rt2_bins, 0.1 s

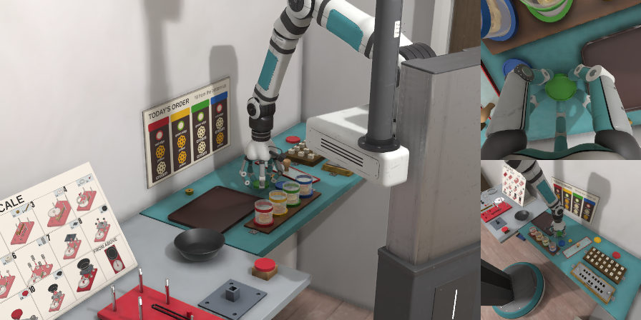R 594 57 37, 0 0 -100, 74 67 0, 50, tips 0 -33 147, 31 -10 147, 19 27 147, -19 27 146, -32 -10 146. Base. Camera -1065 1154 971, 78 -48 -40, -53 -85 -1

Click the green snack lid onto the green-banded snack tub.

0 121 126 140 128 128 135 198 128 128 128 128 128 128 128 128 128 128 128 128 128 128 128 128 128 128
